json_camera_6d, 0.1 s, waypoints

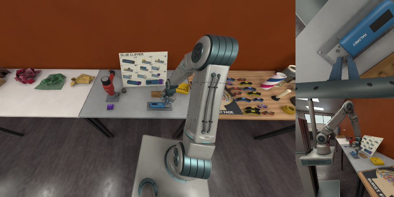R 160 33 830, 0 58 81, -78 -50 36, 12. Base. Camera 730, 0 -59 -81
{"arm": {"position": [0.160, 0.033, 0.830], "rotation": [-0.620, 0.637, -0.459, -0.785, -0.504, 0.361], "gripper": 0.012}, "base": [0.000, 0.000, 0.000]}

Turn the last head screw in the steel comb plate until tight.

{"arm": {"position": [0.161, 0.034, 0.830], "rotation": [-0.763, 0.525, -0.377, -0.646, -0.619, 0.446], "gripper": 0.000}, "base": [0.000, 0.000, 0.000]}
